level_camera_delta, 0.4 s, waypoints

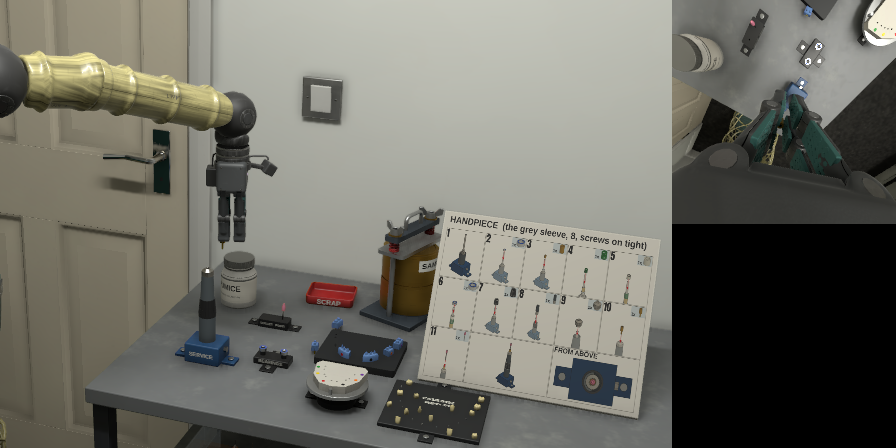R -170 642 1721, 1 100 -1, 4 -1 -100, 8. Base. Camera 896, 2 34 94, 100 -5 0

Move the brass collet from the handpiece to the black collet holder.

R525519556498447500492 B500500500
